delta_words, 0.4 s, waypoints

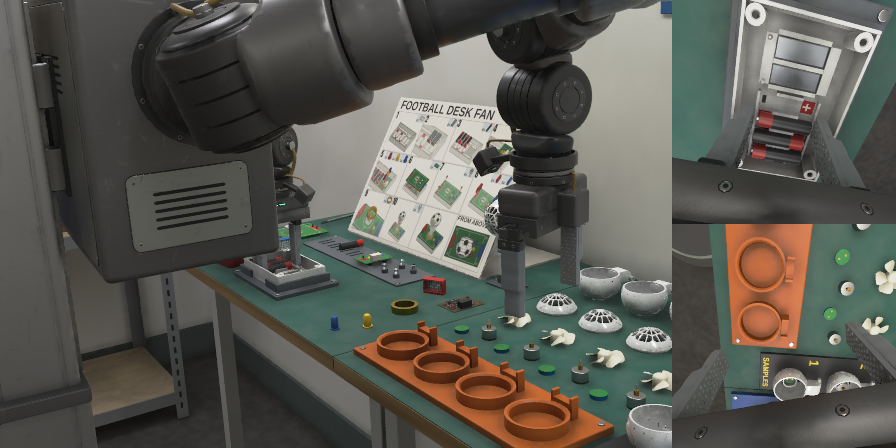R 208 318 878, 0 100 0, 67 0 74, 110. L -128 437 1431, 0 100 0, -87 0 -49, 54. Base. Camera 469, -2 25 97, 100 6 0

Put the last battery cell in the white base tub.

R right 0 L right 9 up 29 away 11 tipaway 0 B500500500
